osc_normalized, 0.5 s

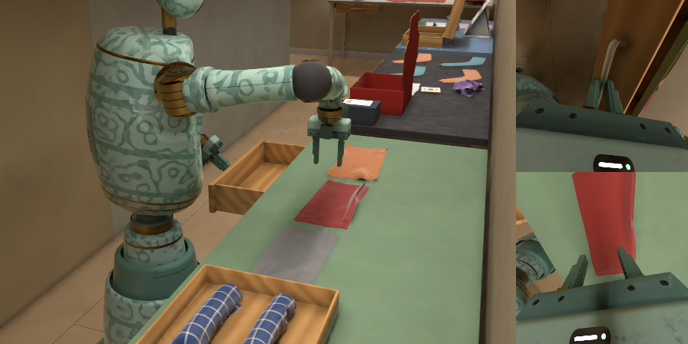R 485 -174 928, 0 0 -100, 83 -56 0, 55. L 307 338 725, 63 -45 -63, 52 -37 77, 12. Base. Camera -103 -1591 1512, 24 89 -38, 96 -26 0

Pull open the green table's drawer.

[0.000, 0.000, 0.000, 0.000, 0.000, 0.000, 0.00, -0.073, 0.053, 0.000, 0.000, 0.000, 0.000, 1.00, 0.000, 0.000, 0.000]
